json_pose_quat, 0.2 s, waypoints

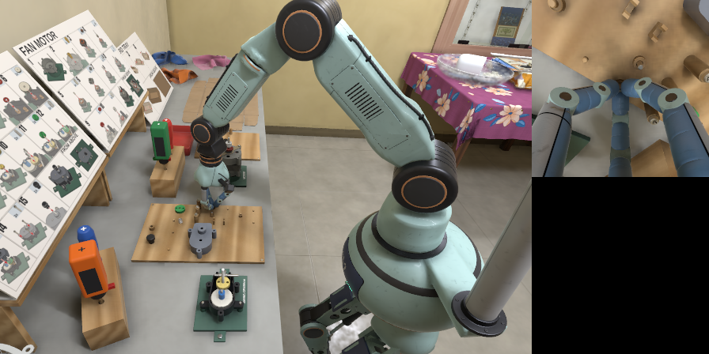R 430 -204 18, 0 0 -100, 100 10 0, 1, tips 0 -10 146, 9 5 147, -5 3 145. Base. Camera 357 527 671, -9 -80 -60, -100 5 8
{"arm": {"position": [0.430, -0.204, 0.018], "rotation": [0.001, -0.672, -0.741, -0.001], "gripper": 0.001, "thumb": [0.000, -0.010, 0.146], "index": [0.009, 0.005, 0.147], "middle": [-0.005, 0.003, 0.145]}, "base": [0.000, 0.000, 0.000]}

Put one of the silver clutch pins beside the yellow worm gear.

{"arm": {"position": [0.430, -0.204, 0.028], "rotation": [0.001, -0.681, -0.732, -0.001], "gripper": 0.000, "thumb": [0.000, -0.008, 0.145], "index": [0.004, 0.002, 0.144], "middle": [-0.001, 0.001, 0.143]}}
